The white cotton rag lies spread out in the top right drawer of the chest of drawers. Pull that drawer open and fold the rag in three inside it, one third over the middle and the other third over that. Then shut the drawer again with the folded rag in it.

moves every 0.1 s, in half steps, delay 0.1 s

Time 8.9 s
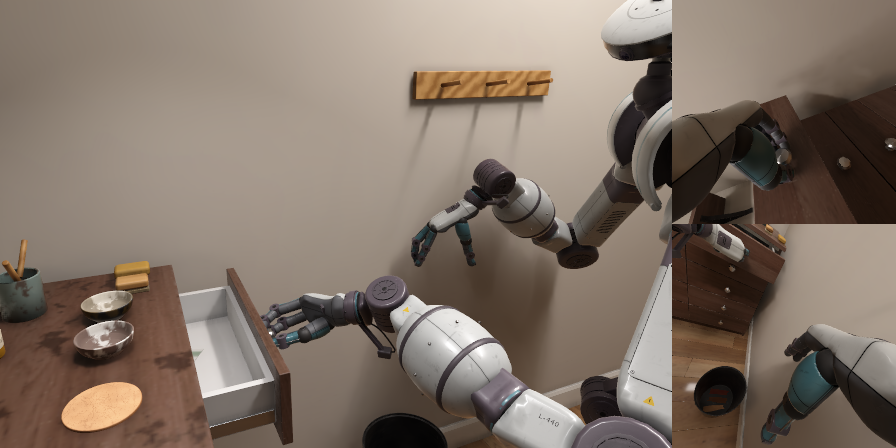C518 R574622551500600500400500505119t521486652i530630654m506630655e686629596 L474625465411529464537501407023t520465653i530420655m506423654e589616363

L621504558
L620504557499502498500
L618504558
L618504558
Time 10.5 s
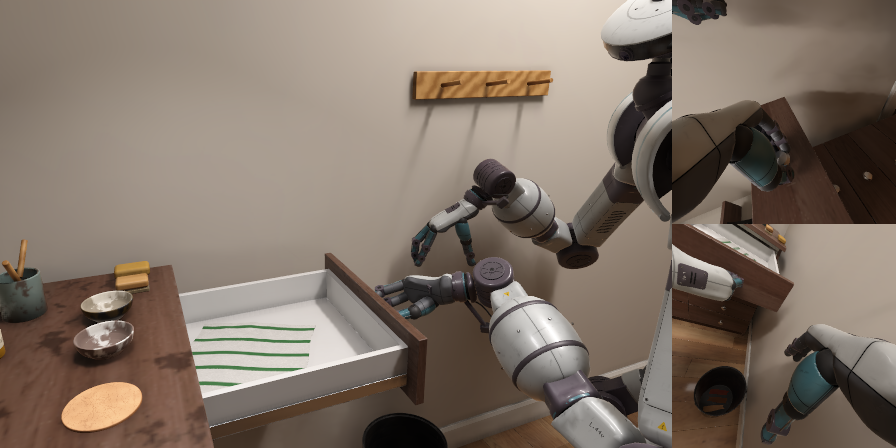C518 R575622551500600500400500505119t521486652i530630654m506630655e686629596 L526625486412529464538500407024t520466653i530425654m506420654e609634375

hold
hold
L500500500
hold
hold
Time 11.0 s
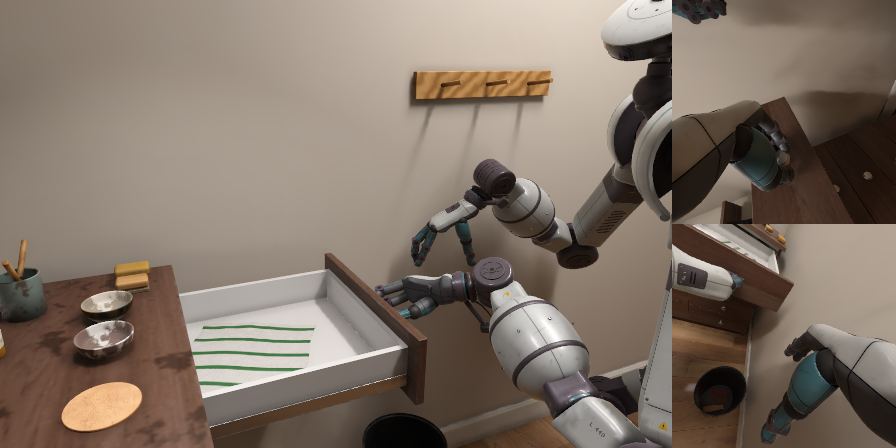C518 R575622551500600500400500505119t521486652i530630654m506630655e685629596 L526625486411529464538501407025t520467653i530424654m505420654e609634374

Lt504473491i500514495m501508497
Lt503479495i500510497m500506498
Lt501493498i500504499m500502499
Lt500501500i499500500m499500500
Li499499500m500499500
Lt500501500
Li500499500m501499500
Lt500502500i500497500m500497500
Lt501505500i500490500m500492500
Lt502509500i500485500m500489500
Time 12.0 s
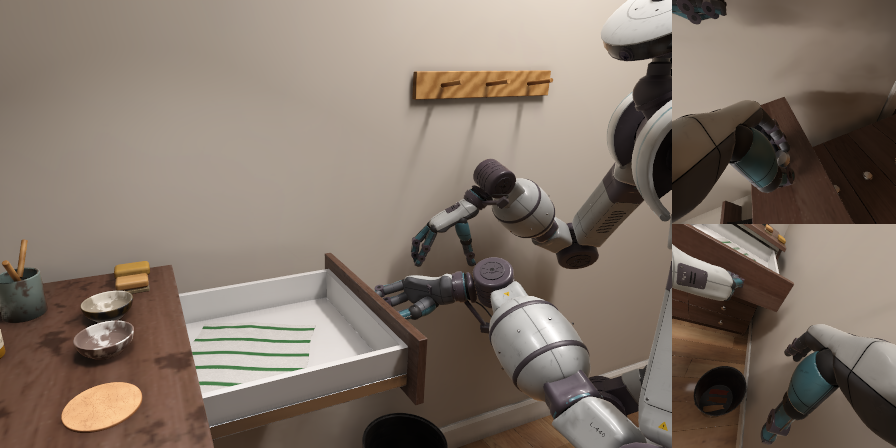C518 R575622551500600500400500505119t521486652i530630654m506630655e685629596 L526625486411529464538501407033t519470653i529419654m506416654e609634375

Lt502509500i500486500m500489500
Lt501505500i500492500m500494500
hold
hold
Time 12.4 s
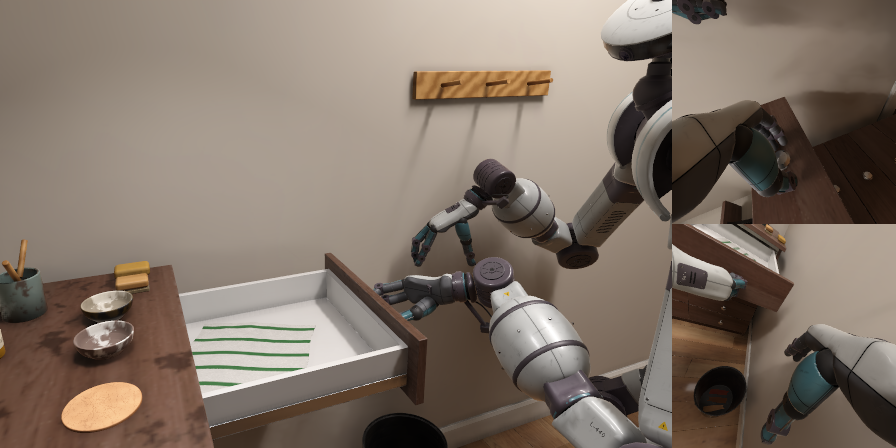C518 R575622551500600500400500505119t521486652i530630654m506630655e686629596 L526625486411529464538501407052t521478653i530406654m506406654e609634375

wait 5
L502496503
L516480511500502497500
L527456525501502494500
L519428538501496492500
L500408548503488490500e451528616
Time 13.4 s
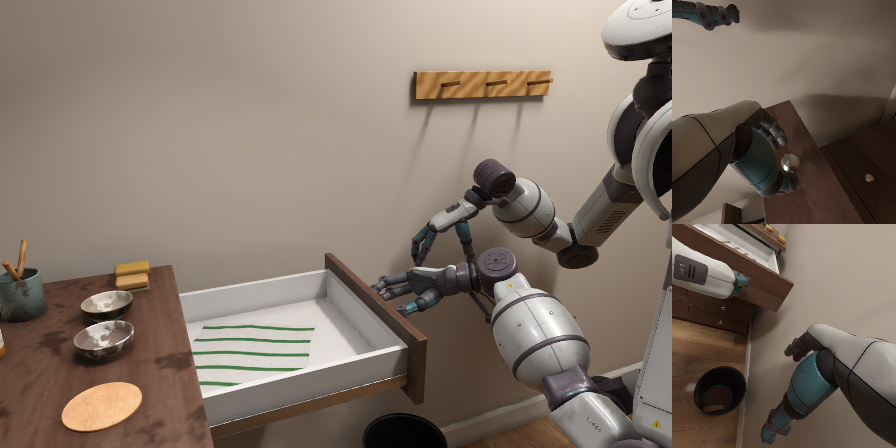C518 R575622551500600500400500505119t521486652i530630654m506630655e685629596 L529618490412532464538500407052t521478653i530406654m506406654e607636381

L486400554504484489500e438522642
L480406553505484491500e436512646
L485426542504488492500
L489450529504492495500
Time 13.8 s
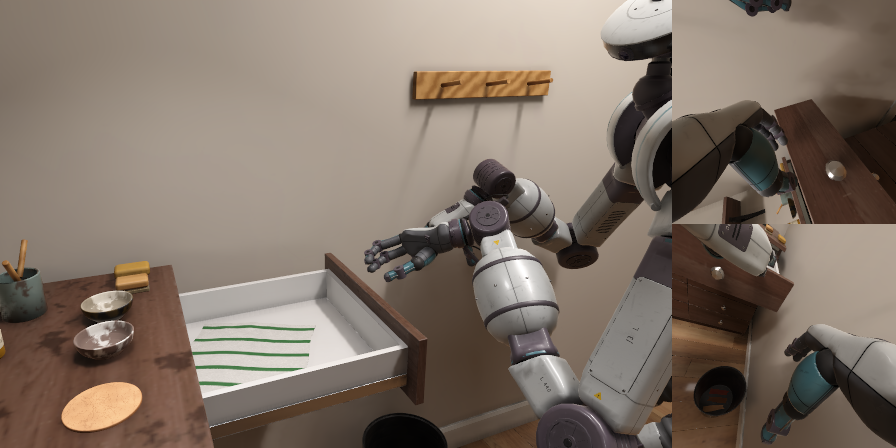C518 R574622551500600500400500505119t521486652i530630654m506630655e685629596 L527602498418539458546500411052t521478653i530406654m506406654e598639402

L494474512
L498492504500498500500
hold
hold
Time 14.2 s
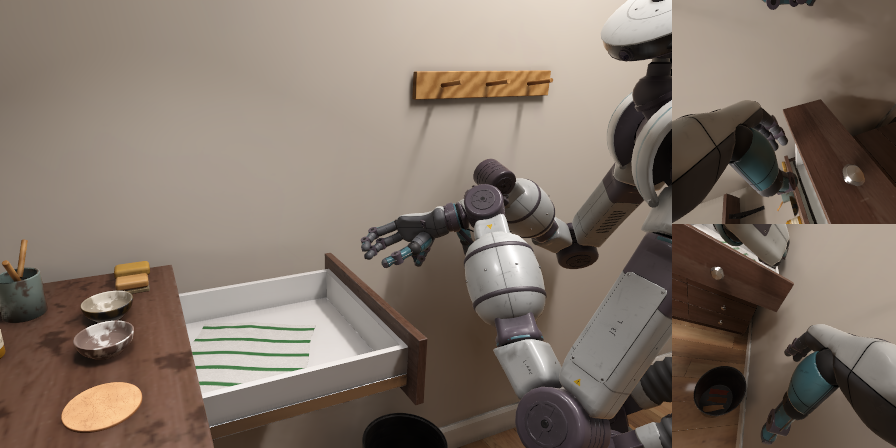C518 R575622551500600500400500505119t521486652i530630654m506630655e686629596 L526597501420540456548500412052t521478653i530406654m506406654e593639413

hold
Lt500501500i500498501m500501500
Lt500508501i498490502m500512496
Lt500519502i496479502m501530476
Lt500529499i493471498m502538451
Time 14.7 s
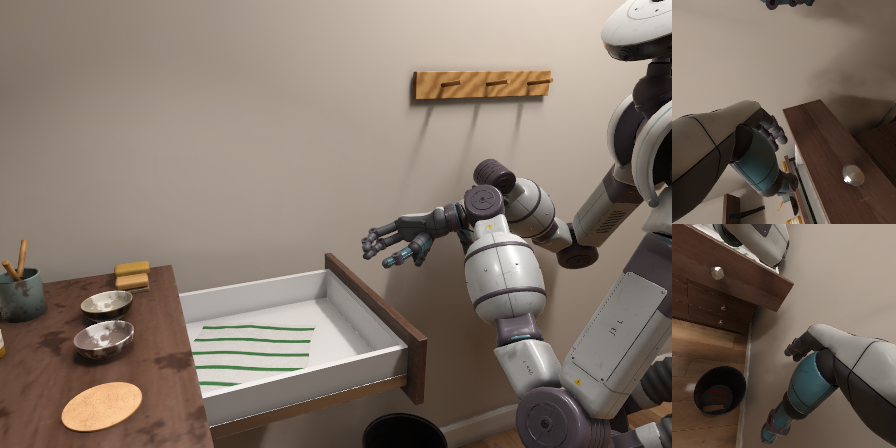C518 R575622551500600500400500505119t521486652i530630654m506630655e685629596 L526597501420540456548500412059t521486655i528395657m506420647e593639413

Lt501524498m503526452
Lt500518497i496486497m501508469
Li498494498m501502488
Lt500504499m500501493
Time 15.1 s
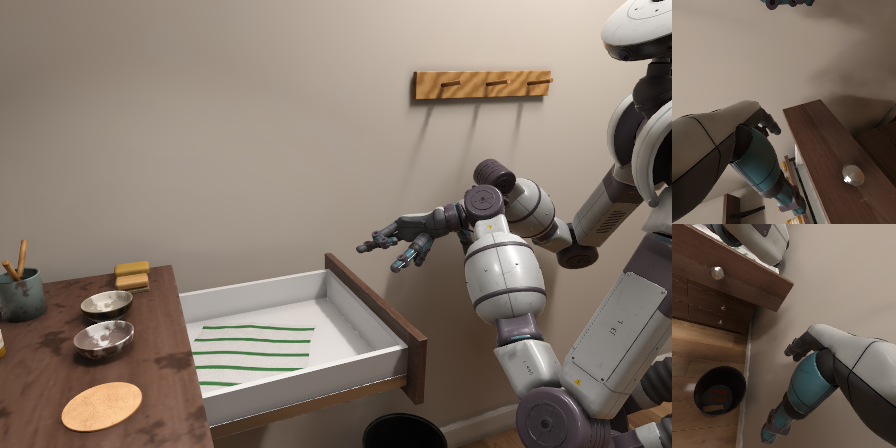C518 R575622551500600500400500505119t521486652i530630654m506630655e685629596 L526597501420540456548500412083t521512652i522372653m508445600e593639413

Li500499500m500501494
hold
Lm500500498
Ri498500500m500484500
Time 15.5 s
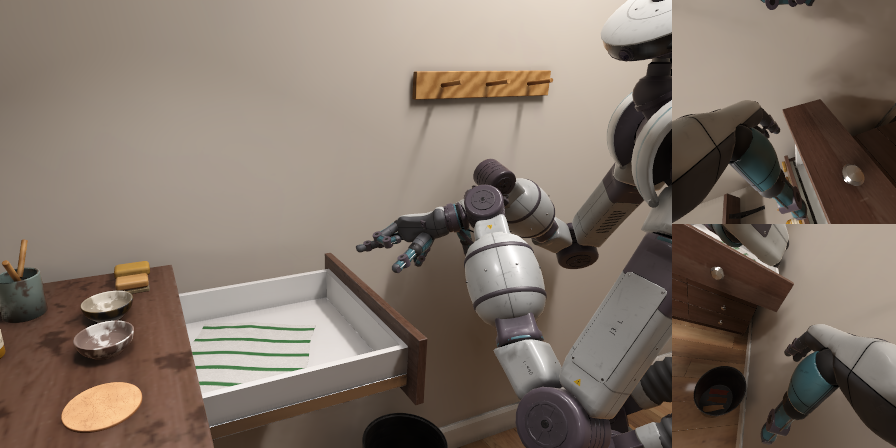C518 R575622551500600500400500505119t521486652i530630654m506630655e685629596 L526597501420540456548500412085t521514652i522370653m508446593e593639413

Ri495500500m500452488
Ri493500499m502431459
Ri494500499m503443442
Rm503472452
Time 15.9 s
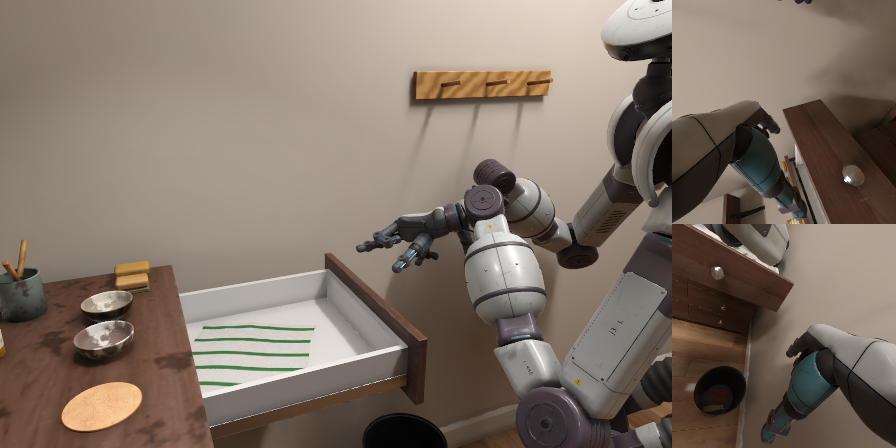C518 R575622551500600500400500505088t521486652i523629653m507561617e685629596 L526597501420540456548500412085t521514652i522371653m508446593e593639413

hold
Rm500499493
hold
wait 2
Rt500501500i499493502 L487496490505494494500t500494501i500501500
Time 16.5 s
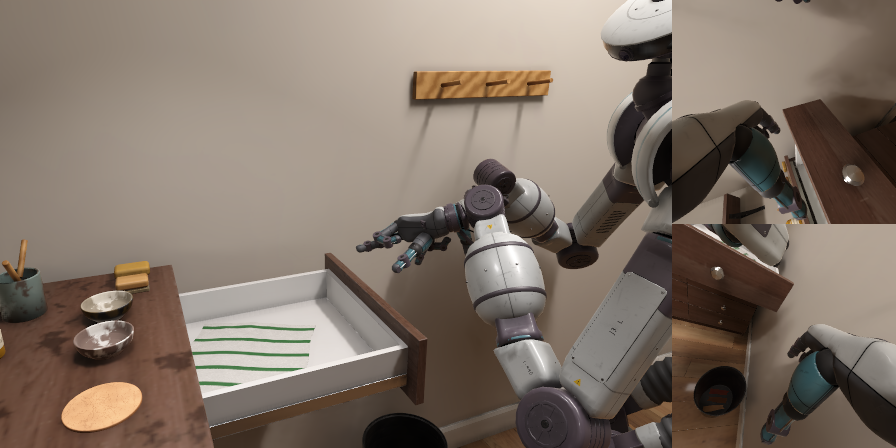C518 R575622551500600500400500505085t521486652i522629653m508554593e685629596 L526597501420540456548500412085t521514652i522371653m508446593e593639413

Rt500504501i499488502 L473494481509490488500t500491501i500504501
Rt500507502i500486502 L454490470515484481500t500488501i500507502
Rt500510501i500488500 L443488463518480478500t500489500i500509501
Rt500511501i500489500 L437484458522476476500t500489500i500511501
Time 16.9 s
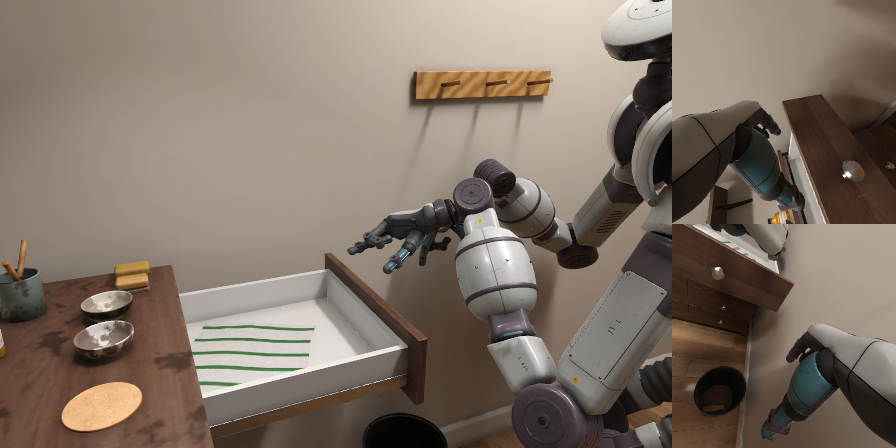C518 R575622551500600500400500505071t522493654i522614655m508554593e685629596 L518596495430553452557501418069t522501653i522378655m508446593e591639418

Rt500511500i500490500 L439486457520476474500t500489500i500511500
Rt500510499i500489500 L440488458520476474500t500489500i500510500
Rt500510500i500489500 L441488460520478477500i500510500
Rt500510500i500489500 L454490467517484482500t500494500i500511500
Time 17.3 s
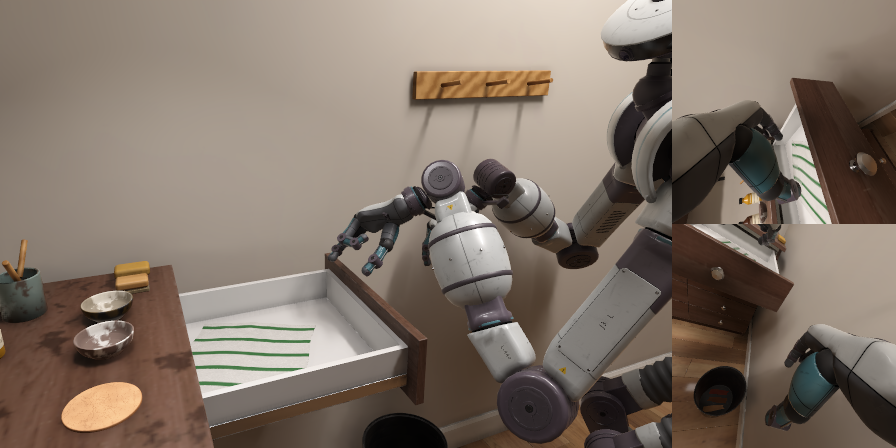C518 R575622551500600500400500505050t522507653i521601655m508554593e685629596 L507595487449571451569501428049t522488653i522392655m508446593e587636427

Rt500510500i501489500 L470492478510488487500t500496500i500510500
Rt500510500i501489500 L487496490t500496500i500504500
Rt500510500i501489500 Lt500497500i500503500
Rt499510500i500495500 Li500503500
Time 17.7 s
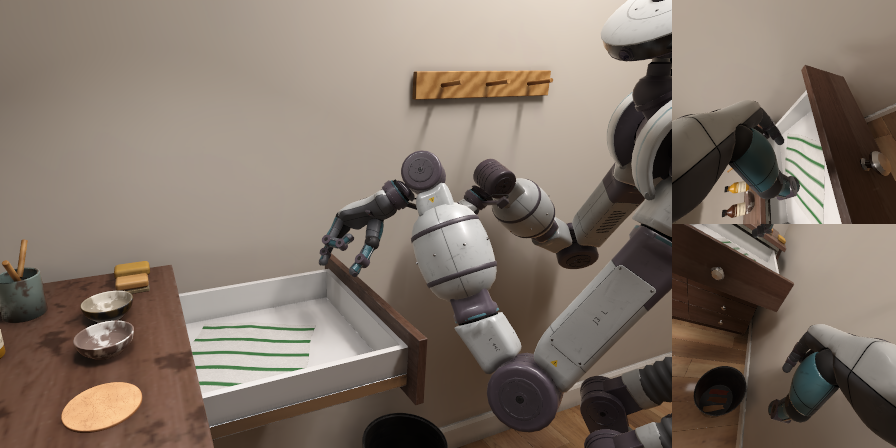C518 R575622551500600500400500505032t522518653i522587655m508554593e685629596 L503594484456576452573500432041t522484653i522400655m508446593e584635430

Rt499510500i500496500 Lt500493500i500509499m500500497
Rt500511500 Lt499500500i499500500m501500500
Rt501501499i501495499m500500499 Lt499500500i500498500m500500501
Rt501509498i502488498m500500497 Lt500502500i500496500
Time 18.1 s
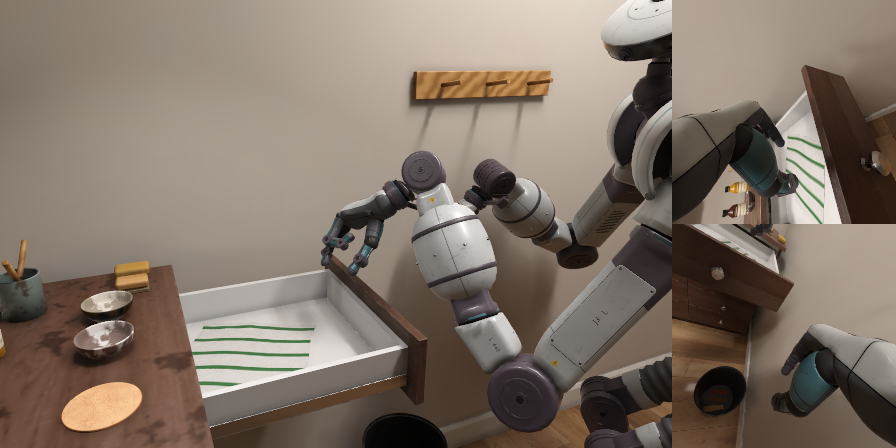C518 R574622551500600500400500505019t521529653i523583655m508554593e685629596 L503594484455576452573500432037t521482653i521403655m509446592e584635430

Rt500502500i500500501m500501500 L501500502i500499500
Rt500503500i499500500m500500501
Rt500509499i500496499m500500498
Rt500501500i500503500m500500501
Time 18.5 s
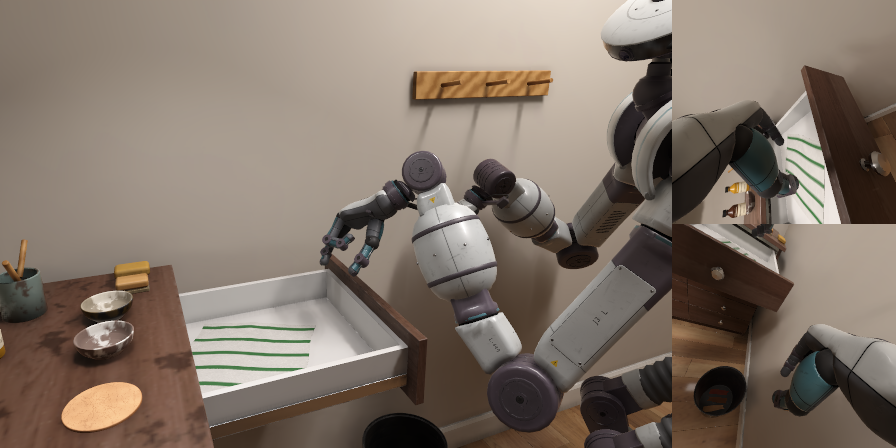C518 R575622551500600500400500505013t522534653i523579654m508554592e685629596 L503594484455576452573500432038t521482653i521402655m508446593e584635430

hold
Rm500500502
L498500501
L496500505501500502500e494496492
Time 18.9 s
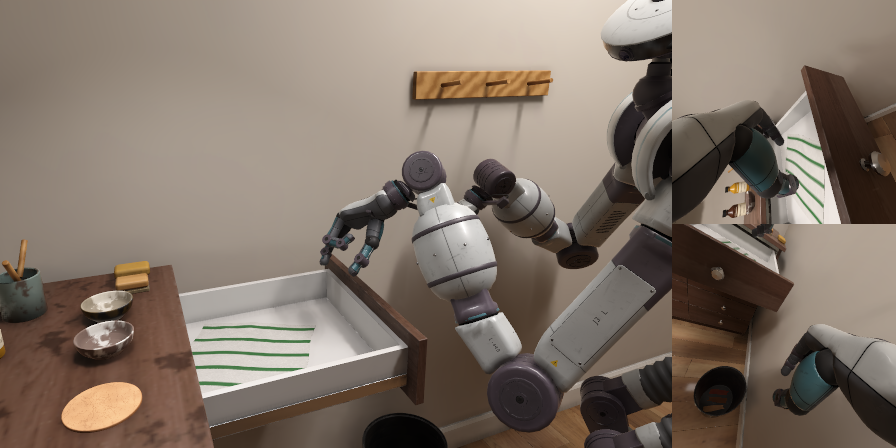C518 R575622551500600500400500505015t522533653i523583655m509555593e685629596 L503594484455576452573500432038t521482653i521402655m508446593e584635430

L493498513502502503500e487492487
L488494520505504504500e478486482
L484492528505506504500e471480479
L480492536506506505500e464474473
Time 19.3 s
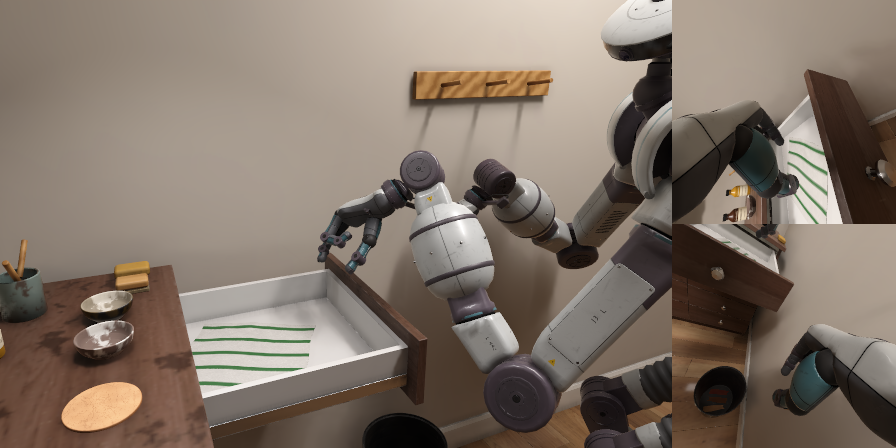C518 R575622551500600500400500505015t522533653i523583655m509555593e685629596 L501593488453576455572503430038t521482653i521402655m508446593e580632427

L476492541508506504500e457468467
L474496545511508504500e452462461
L470498546512508503500e446456453
L469504544516508501500e444450447
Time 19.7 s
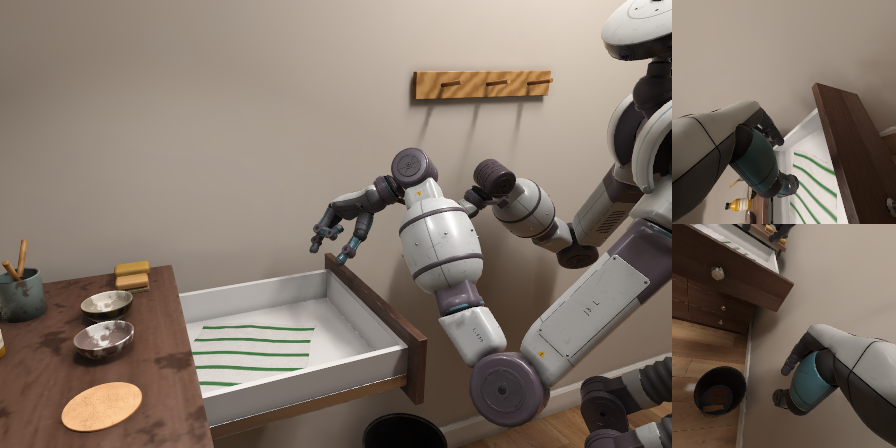C518 R575622551500600500400500505015t522533653i523583655m509555593e686629596 L496592497449577462568509427038t521482653i521402655m508446593e571625420

L466508541516508498500e442440441
L467514536516506495500e443434436
L464520525517502492500e445426432
L460528513519498488500e449422428
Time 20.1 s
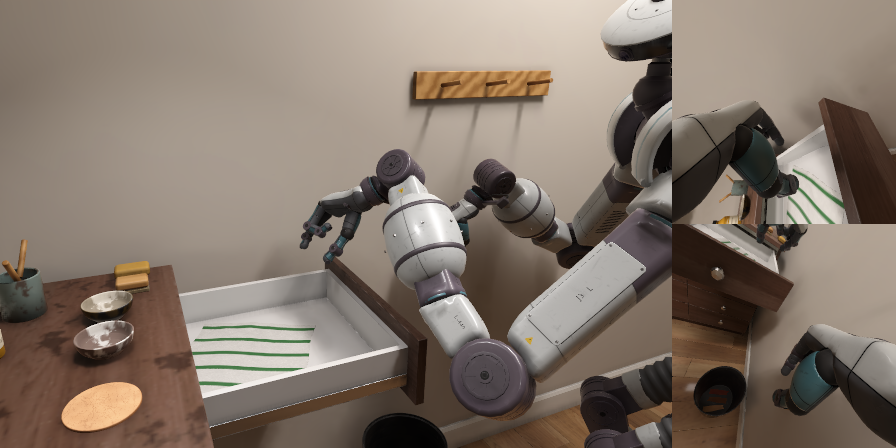C518 R575622551500600500400500505015t522533653i523583655m509555593e685629596 L489595506450581471566515426038t521482653i521402655m508446593e559612408

L457532500519496485500e453418423
L455538484519492483500e459414421
L451538470521486481500e465412419
L449538454523482477500e472410418
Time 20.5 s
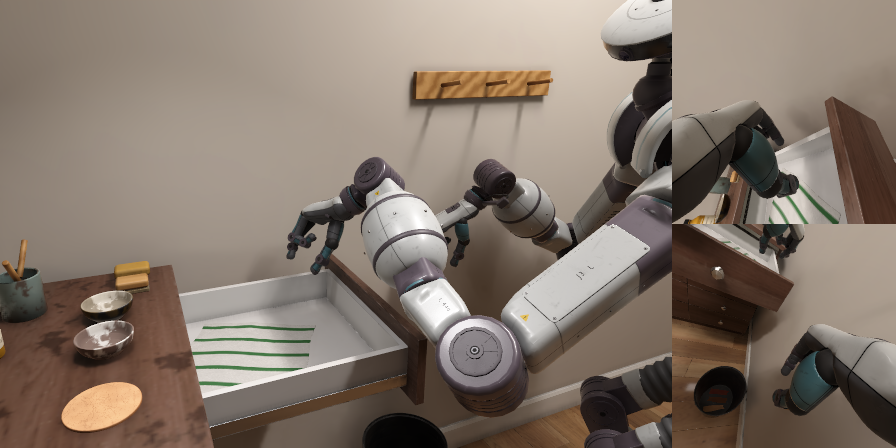C518 R575622551500600500400500505015t522533653i523583655m509555593e686629596 L482602505458588477571515431038t521482653i521402655m508446593e552600398

L448536439523478477500e479412418
L446532428523474477500e488412419
L446528418524468479500e496416422
L447524409524466479500e502420425
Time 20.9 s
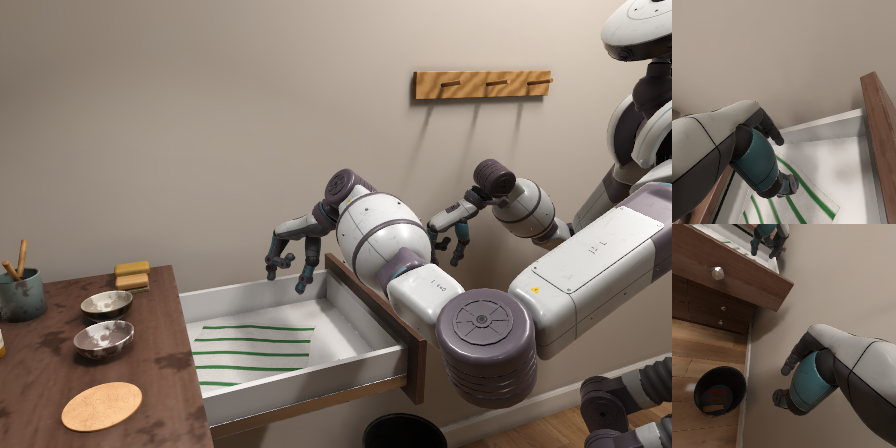C518 R574622551500600500400500505015t522533653i523583655m509555593e686629596 L472610492478596486585512448038t521482653i521402655m508446593e547578379

L451520407525466480500e508428428
L452512406524466482500e511434436
L459508408522466483500e513440442
L463504413520466487500e515446448
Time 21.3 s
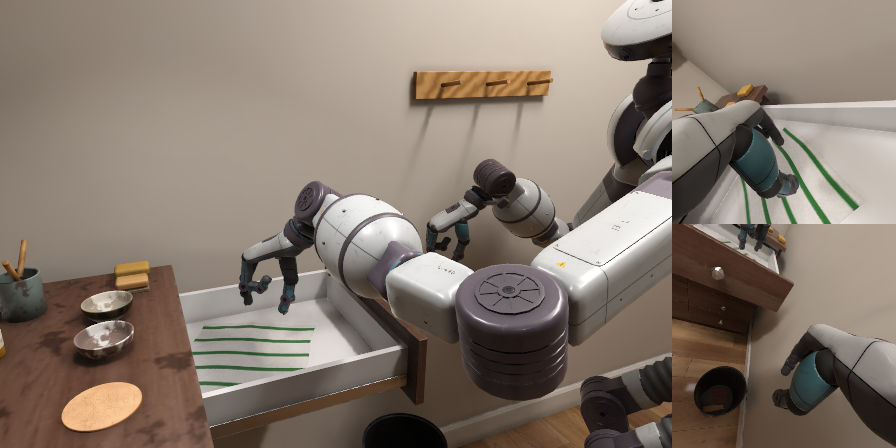C518 R574622551500600500400500505015t522533653i523583655m509555593e686629596 L463614474493600498595506471038t521482653i521402655m508446593e549565366

L468504419519470488500e517456454
L472500428517474492500e516464462
L478500439514478492500e516470468
L484502454511482494500e512478476
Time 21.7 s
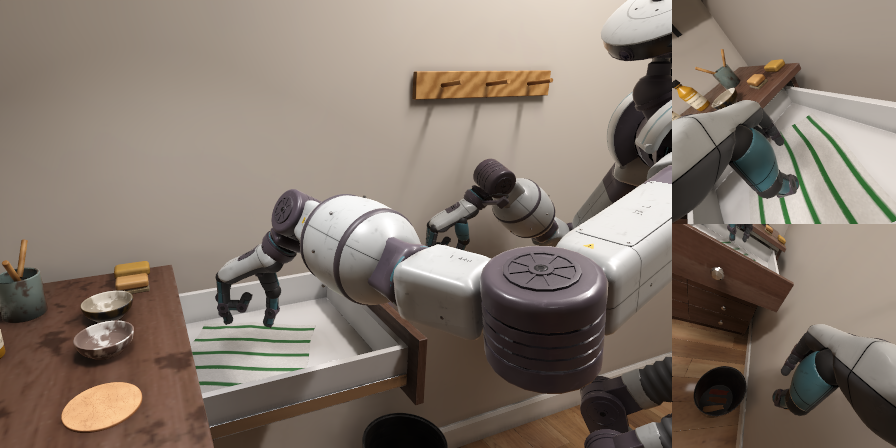C518 R575622551500600500400500505015t522533653i523583655m509555593e686629596 L457615460499600509599501490038t521482653i521402655m508446593e552557357

L488498469508488497500e508484484
L495502484503494498500
L498498494
hold
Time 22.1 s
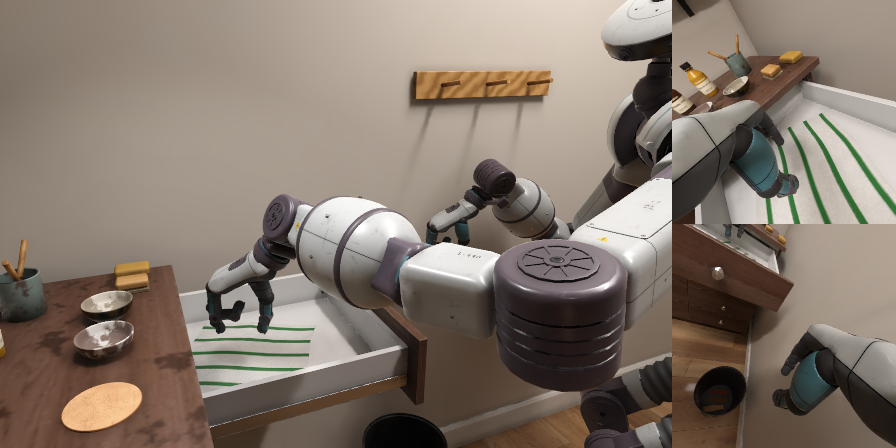C518 R575622551500600500400500505015t522533653i523583655m509555593e685629596 L456614456501599512600500496038t521482653i521402655m508446593e553555355

hold
L501516504
L505534509498500501500
L508558514
L508568514
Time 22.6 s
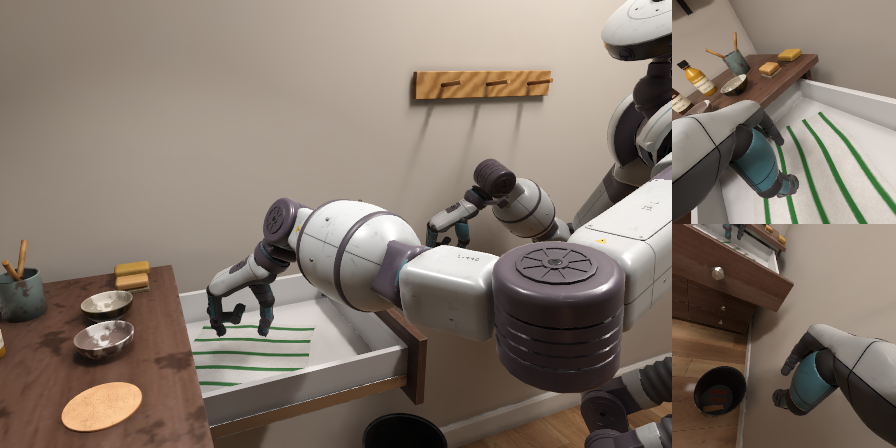C518 R575622551500600500400500505015t522533653i523583655m509555593e685629596 L456618457501599512600500496038t521482653i521402655m508446593e553557356

L506560511
L502540506
L500518500
hold
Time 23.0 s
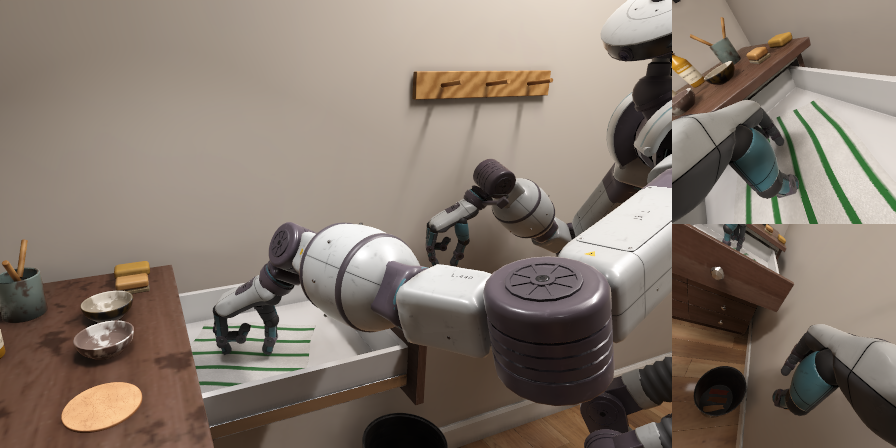C518 R574622551500600500400500505015t522533653i523583655m509555593e685629596 L457629459501599512600500495038t521482653i521402655m508446593e553561358

hold
L500500500
hold
L500502500
L500504500
L500506500
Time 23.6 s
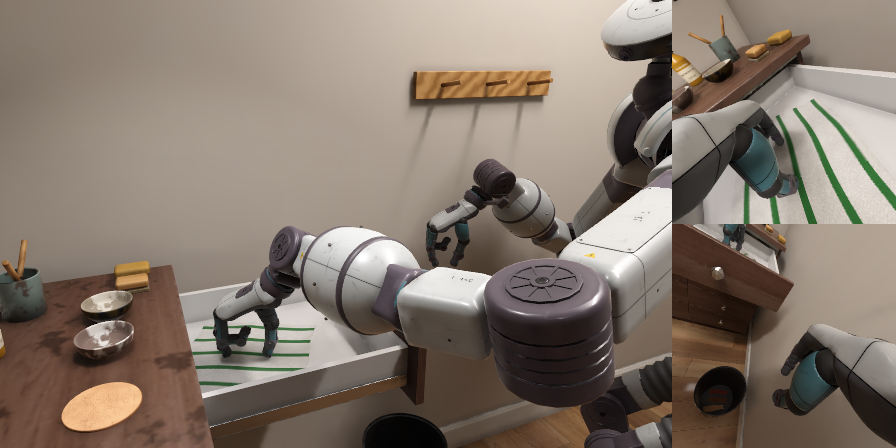C518 R575622551500600500400500505015t522533653i523583655m509555593e685629596 L457629459500599512600500496038t521482653i521402655m508446593e553561358

L501508502
hold
L501510502500502500500
L505508504500498500500
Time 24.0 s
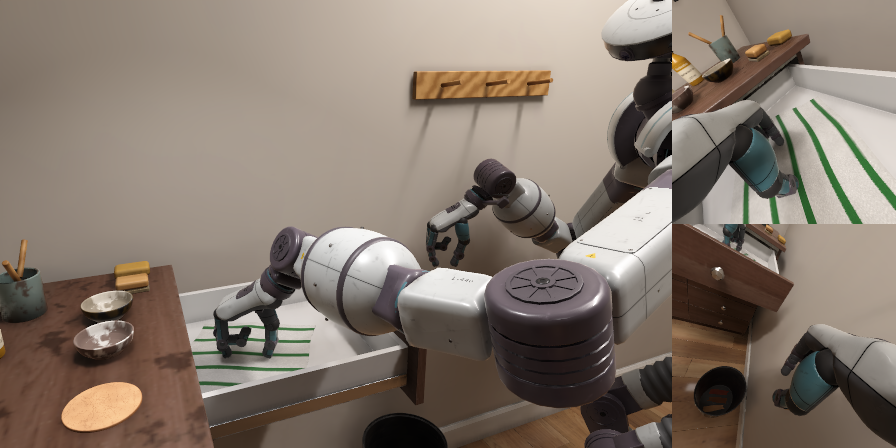C518 R575622551500600500400500505015t522533653i523583655m509555593e685629596 L457630459500599512600501495038t521482653i521402655m508446593e553562358

L516508505500490500500
L532508508500482500500
L546508510500474500500t501502501
L551508511500470500500i500501500
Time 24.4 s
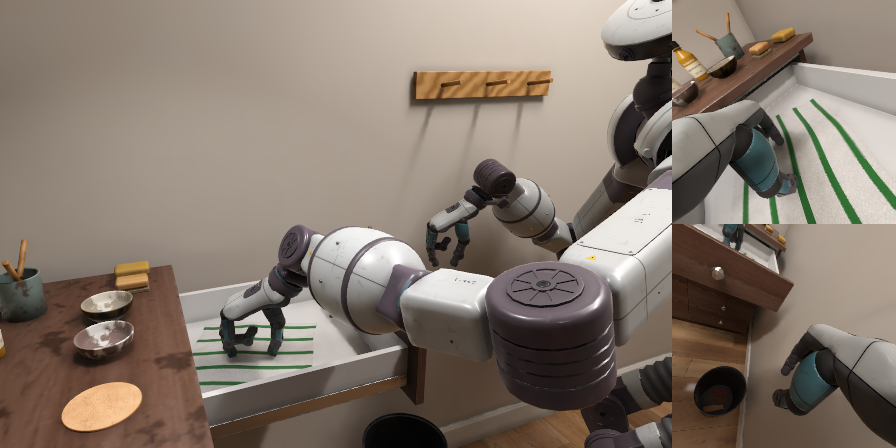C518 R575622551500600500400500505015t522533653i523583655m509555593e685629596 L462629460499599512600501506036t521480653i521401655m508446593e554563357

L554508511500468500500
L555510513500468500500t501504500
L554510514498468501500t500505500
L547510512497474500500t500506500
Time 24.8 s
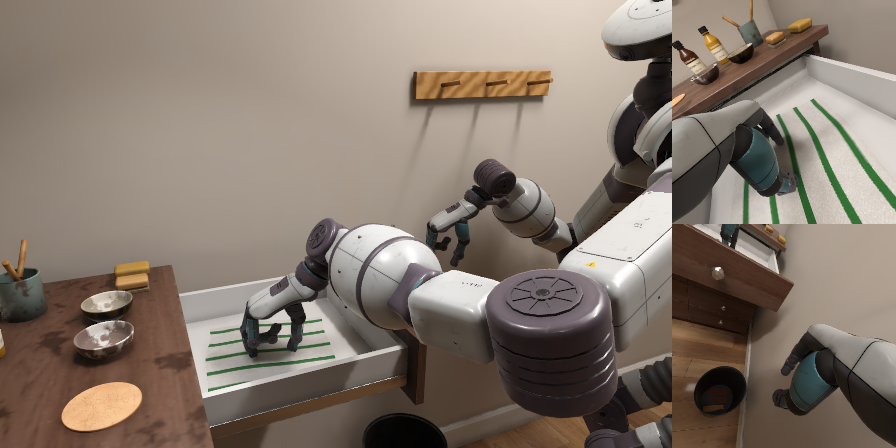C518 R575622551500600500400500505015t522533653i523583655m509555593e685629596 L473629462496599513596500528036t522480653i521402655m508446593e554565358

L536508510497480500500t500506500
L522508506497488500500
L511508504t500506501
hold
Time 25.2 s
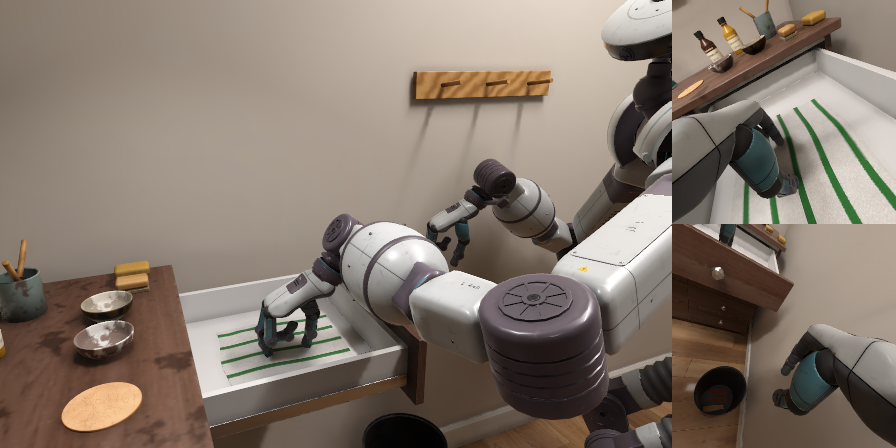C518 R575622551500600500400500505015t522533653i523583655m509555593e685629596 L477629463495599511593500537037t522482653i521402655m508446593e553567360

L503508500500500500500
hold
hold
hold
Re498520474 Lt499504500
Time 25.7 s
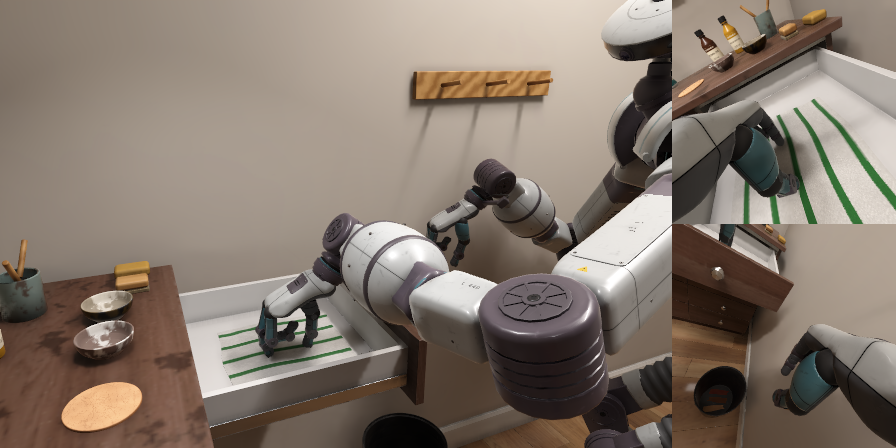C518 R575622551500600500400500505015t522533653i523583655m509555593e685629596 L477629463495599512593500537038t522483654i521402655m508446593e553567360

Re496538445
Re494548426
Re490544425 Lt499504499i500499500
Re488542423
